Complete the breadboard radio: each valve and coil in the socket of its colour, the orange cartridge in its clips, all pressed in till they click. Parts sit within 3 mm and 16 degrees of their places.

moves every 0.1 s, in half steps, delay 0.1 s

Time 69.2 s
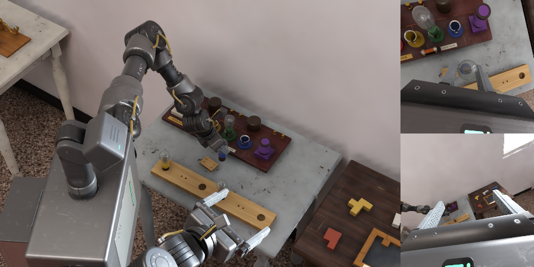C550 R523773428565532569569512429110e477748318 L519918592539588527557500418040e459812606

L528494544500426500500e569528480
L529494543500426500500
L525496541501428502500
L524496539501428502500
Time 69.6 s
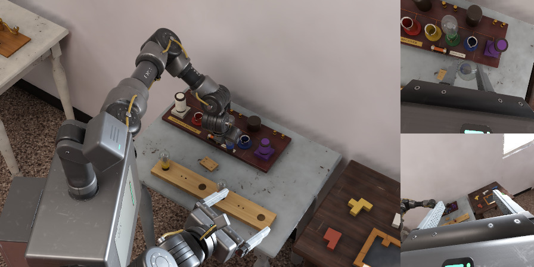C550 R523773428565532569569512429110e477748318 L524917600524588542588499453040e469816603

L524496539501426502500
L524498539499426503500
L525500536499426503500
L526502535501430502500e577518450
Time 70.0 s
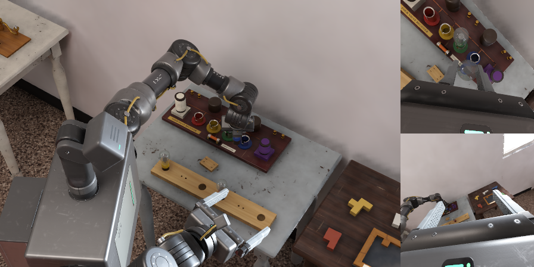C550 R523773428565532569569512429110e477748318 L529916609499588548600499503040e484822596

L524508532501438502500e581508445
L525516529500458500500e567508450
L521522524500478500500e544514458
L509516513502492499500e521512478
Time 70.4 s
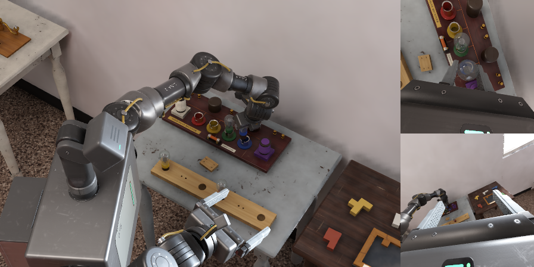C550 R523773428565532569569512429110e477748318 L535919617478588542589500546040e502826583

hold
L500500500
hold
L502502499
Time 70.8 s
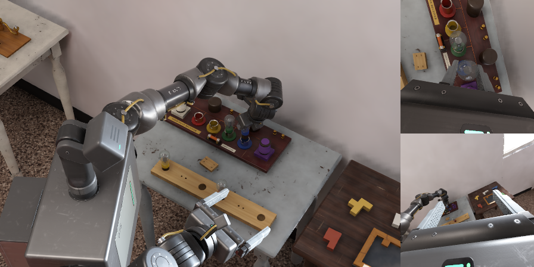C550 R523773428565532569569512429110e477748318 L536920618477588543588499548040e503827582

L502508499
L500516500498500501500
L498522501
L498526501
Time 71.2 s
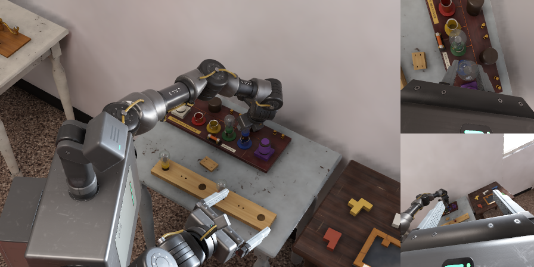C550 R523773428565532569569512429110e477748318 L536922618477588542588500548040e503828581

L500524500
L500520500
L500514500
L499510498
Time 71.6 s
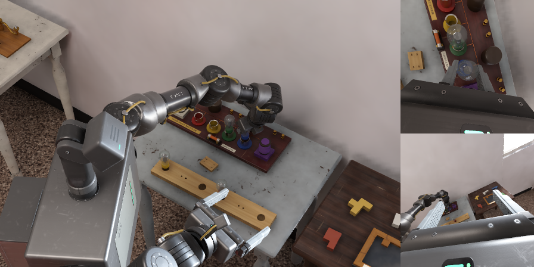C550 R523773428565532569569512429110e477748318 L536927618477588542588500548040e505831578

L499504498
hold
hold
hold
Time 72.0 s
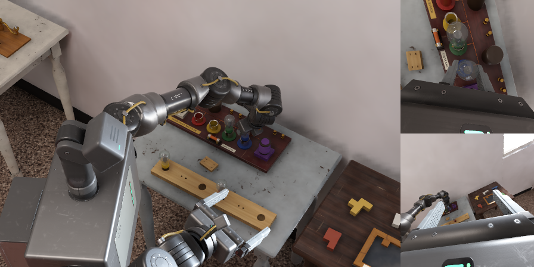C550 R523773427565532569569512429110e477748318 L536928618477588542588500548040e505832578

L500510500
L500518500
L500524500
L500530500
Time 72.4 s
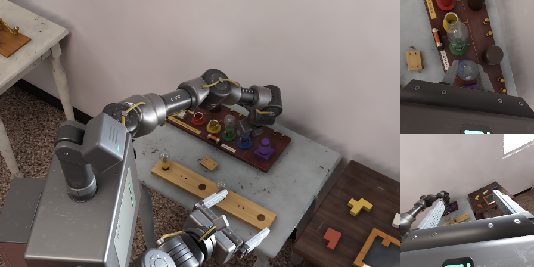C550 R522773427565532569569512429110e477748318 L536928618477587543587499549040e505833577

L500530500
L500528500
L500514500
L500500500
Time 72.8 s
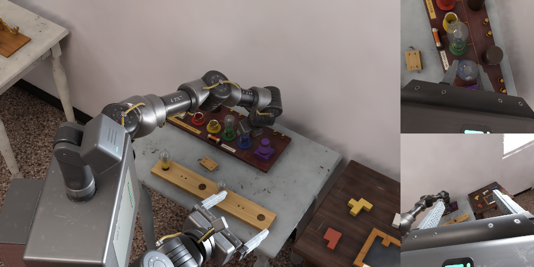C550 R522773427565532569569512429110e477748318 L536929618477587543587499549040e506833577

L500498500
L498496501
hold
hold
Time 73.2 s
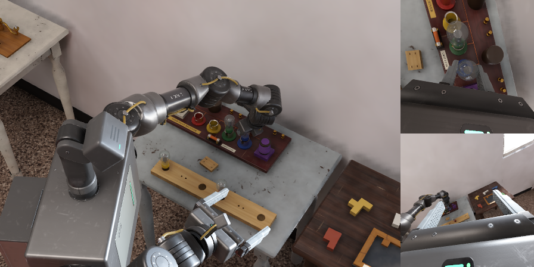C550 R523773428565532569569512429110e477748318 L536929618477588542587499549040e504832578

L500500500500500500500
hold
hold
hold
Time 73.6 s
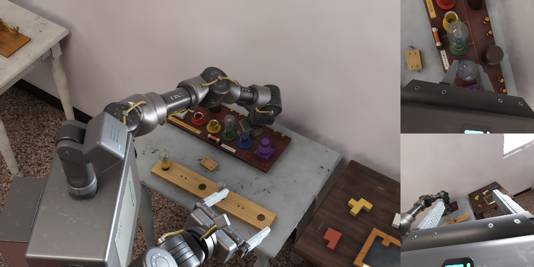C550 R523773428565532569569512429110e477748318 L536929618477588542587499549040e505832578

L500500500500500500519
hold
hold
hold
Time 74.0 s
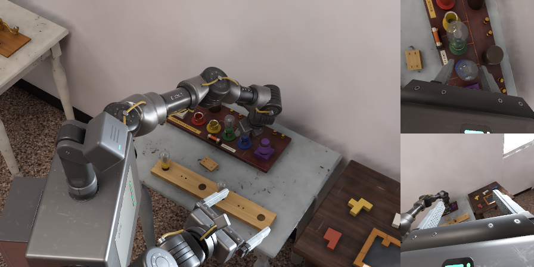C550 R523773428565532569569512429110e477748318 L536929618477588542587499549059e504832578

L501498497
L504480492
L508458483
L511438463500502500500
L508428444e501446519
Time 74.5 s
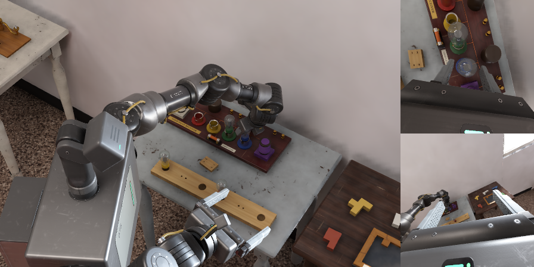C550 R523773428565532569569512429110e477748318 L537924616477588542587499549059e504830580

L498442422e511444509
L484466402499502503500e514454500
L473492393e519470489
L466506393499502503500e527478479
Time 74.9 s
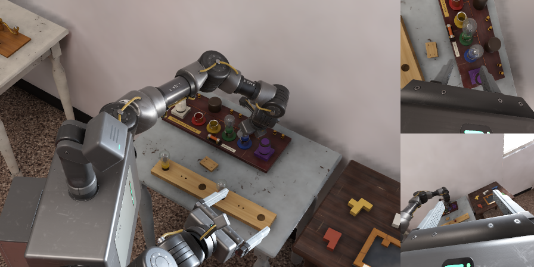C550 R523773428565532569569512429110e477748318 L537913601478588543588499547059e505819583

L464514394e538482467
L463518392e547482456
L463518392500502500500e550482449
L464516394e552490441
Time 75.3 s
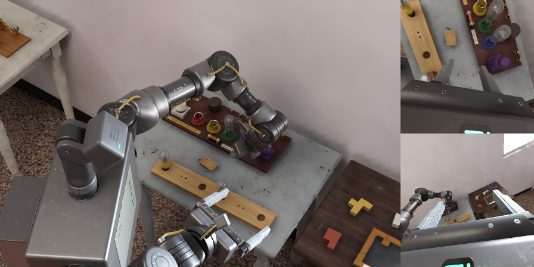C550 R523773428565532569569512429110e477748318 L529916576478588543589499546059e515814574

L468514410499502503500e542504445
L474516426
L484512458
L493506483
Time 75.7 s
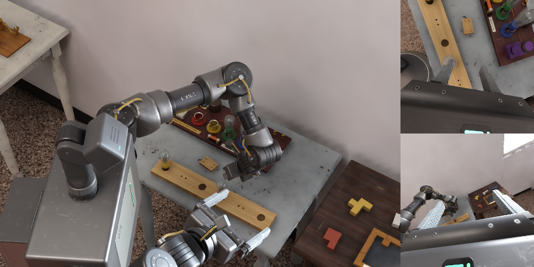C550 R523773427565532569569512429110e477748318 L523919558479587544590500544059e521815565

hold
hold
L482506502
L463514503
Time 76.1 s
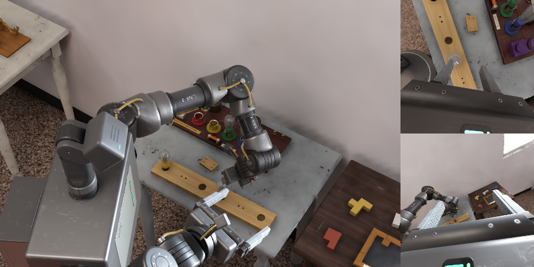C550 R523773428565532569569512429110e477748318 L523919557478587543590500544059e521816565

L453530503
L453542503
L468550502
L488550501
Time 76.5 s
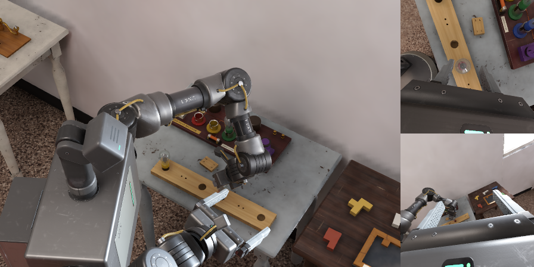C550 R523773428565532569569512429110e477748318 L514926558478587544590500544059e519822566

L500538500
L502526499
hold
hold
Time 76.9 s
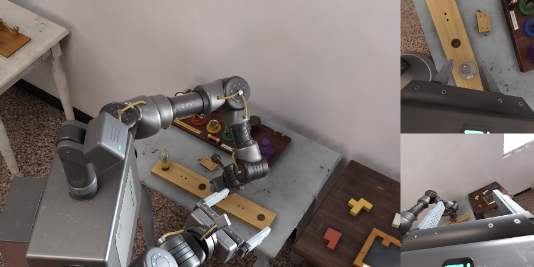C550 R523773428565532569569512429110e477748318 L513933558478587544590500545059e518826565

L500500500
L500500500500500500476
hold
hold
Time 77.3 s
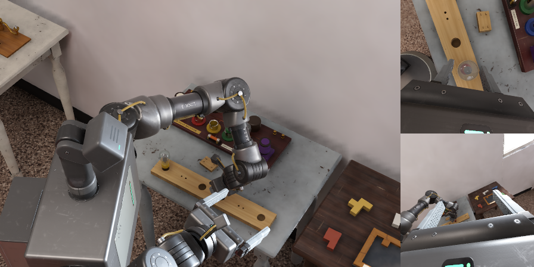C550 R523773428565532569569512429110e477748318 L513933558478587544590500544059e519827565

hold
hold
hold
hold
hold
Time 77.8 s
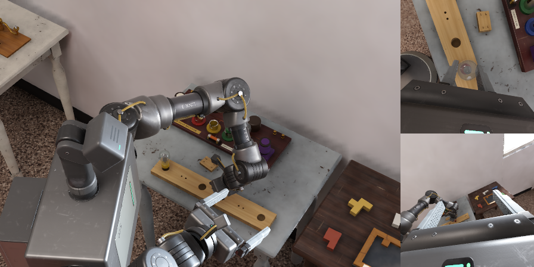C550 R523773428565532569569512429110e477748318 L513933558478587544590500544040e519827565

L499472503e501476509
L498446508500504500500e499456520
L495438532500524500500
L489448563500546500500
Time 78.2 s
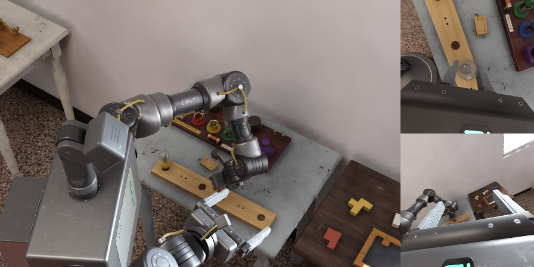C550 R523773427565532569569512429110e477748318 L513925561481587545592500538040e517820569

L487464584500562500500
L486480594500568500500
L485490592500568500500e394486596
L486494587500566500500
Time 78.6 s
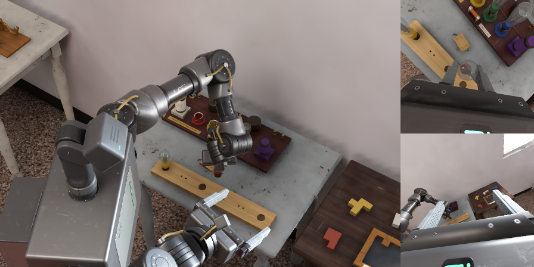C550 R523773428565532569569512429110e477748318 L510920579503588548600501492040e501814586

L487496577499560498500
L487496567499554498500
L488496561501550497500e342484563
L491494562501550497500e343484546
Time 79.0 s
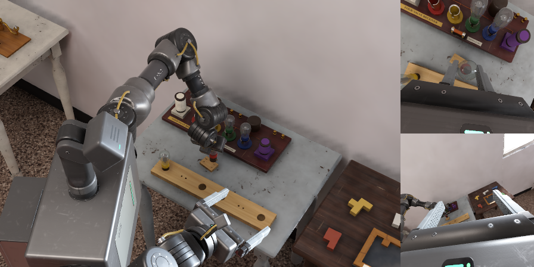C550 R523773428565532569569512429110e477748318 L507919593521588543589501454040e471810603

L491494564500552500500e357480532
L492492566499554498500e384476521
L490492574499560498500e400470510
L485492585501568497500
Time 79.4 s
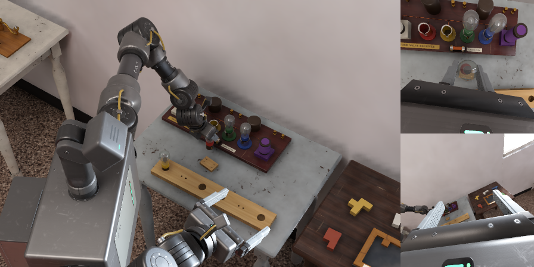C550 R523773428565532569569512429110e477748318 L504918608535588531565501424040e446805607

L486492589501574497500
L483492589499574498500
L482492587499572498500
L479494587499572498500
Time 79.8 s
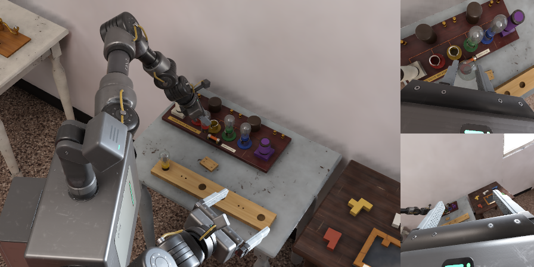C550 R523773428565532569569512429110e477748318 L501917626547588508517500401040e438802607

L480498584502568499500
L479504579502560499500
L484516562502542499500
L489526541501522502500e571574488
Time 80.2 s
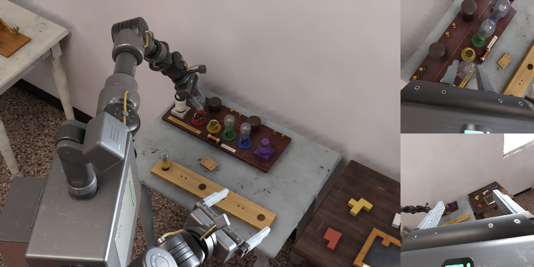C550 R523773428565532569569512429110e477748318 L497917642548587490478501403040e445806607

L497522517500508500500
L495514503
hold
L499496498
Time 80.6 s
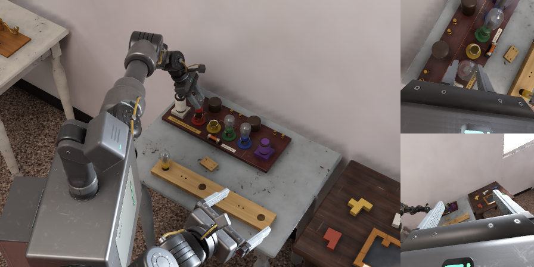C550 R523773428565532569569512429110e477748318 L496921645547588487472501404040e455817606

hold
hold
L500502500
L497504499
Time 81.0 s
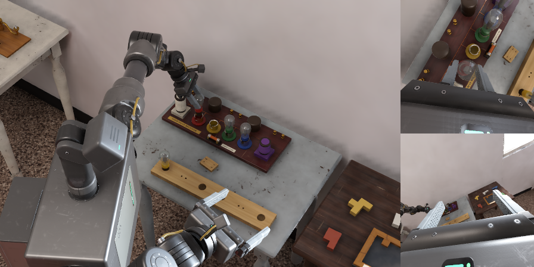C550 R523773428565532569569512429110e477748318 L496921645547587487472501404040e455816606

L497508499
L498510501
L501516502
L500524500
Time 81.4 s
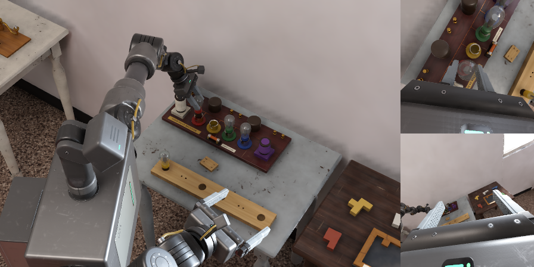C550 R523773428565532569569512429110e477748318 L495923645547587487472501404040e456821605

L499526498e497532492
L499522498e494526494
L497514499
L497510499
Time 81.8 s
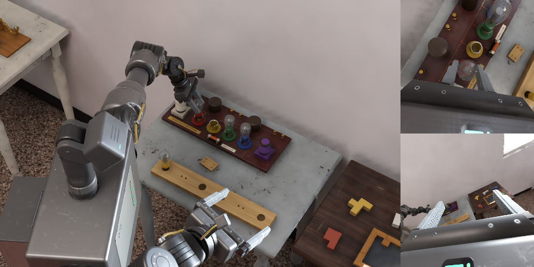C550 R523773428565532569569512429110e477748318 L495927645547587487472501404040e455826604

hold
L499502498
hold
hold
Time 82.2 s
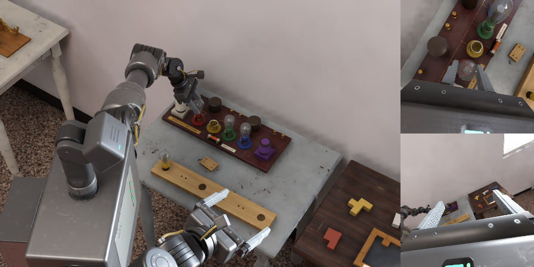C550 R523773427565532569569512429110e477748318 L495928645547587487472501404040e455828603

L500510500
L500516500
L500524500
L500530500
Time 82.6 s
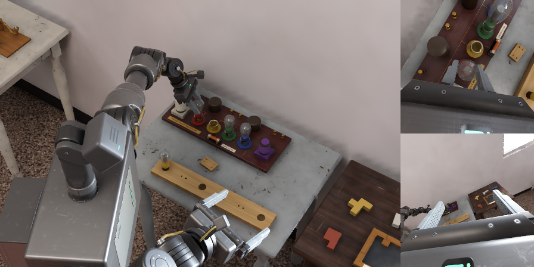C550 R523773427565532569569512429110e477748318 L495928645548587487472501404040e454830603

L497530499499498503500
L499526498
L499514498
L499500498
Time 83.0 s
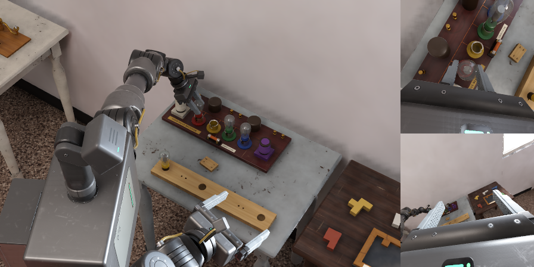C550 R523773427565532569569512429110e477748318 L496928645548587488472502404040e454831602

L499496498
hold
hold
hold
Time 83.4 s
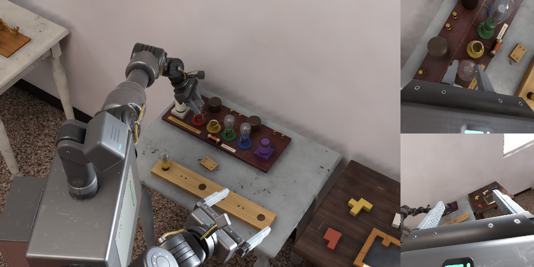C550 R523773428565532569569512429110e477748318 L496928645547587488472502404040e455828603

L496494498
hold
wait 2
L499498498500500500500
hold
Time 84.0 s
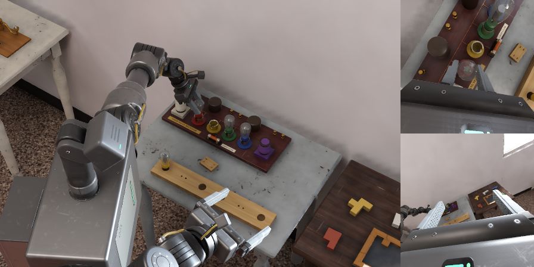C550 R523773428565532569569512429110e477748318 L496928645547587488472502404040e455827603

hold
hold
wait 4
L500498500500500500519
hold
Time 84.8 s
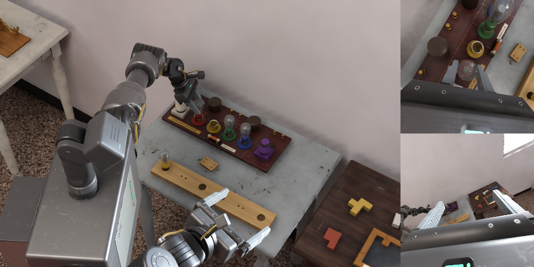C550 R523773428565532569569512429110e477748318 L496928645547587488472502404040e455827603

hold
L499500498
hold
L492484503498500501500
